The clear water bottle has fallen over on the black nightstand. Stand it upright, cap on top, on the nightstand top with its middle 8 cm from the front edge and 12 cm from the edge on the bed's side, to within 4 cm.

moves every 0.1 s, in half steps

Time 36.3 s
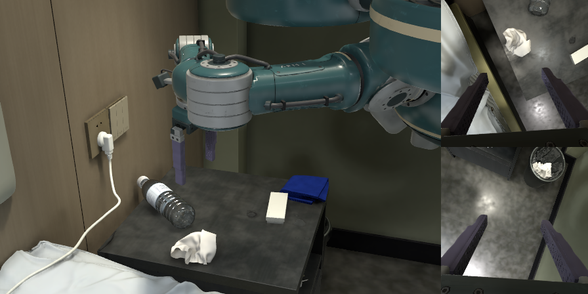C525 R639620549462591515507487599080e698575499 L486618480497598518559488580080e498557415

hold
R500504500 L500504500
R500514500e500514500 L500514500e500514500
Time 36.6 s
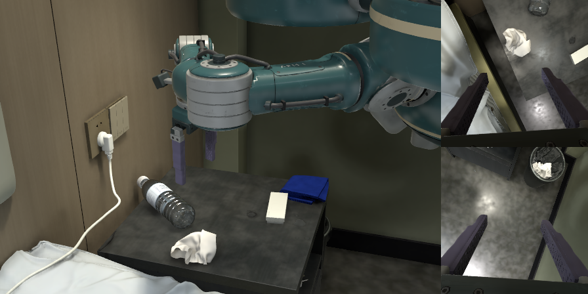C525 R639620549462591515507487599080e698575499 L486618480497598518559487580080e498557415

R500528500e500528500 L500528500e500528500
R500540500e500542500 L500540500e500540500
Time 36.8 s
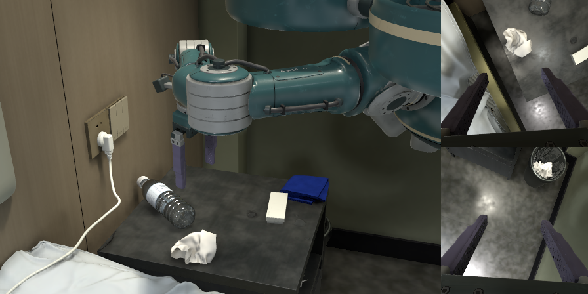C525 R639623549462591515507487599080e698577499 L486620480497598518559488580080e498559415

R500550500e499544498 L500550500e500544500
R500552500e501546497 L500552500e500544500
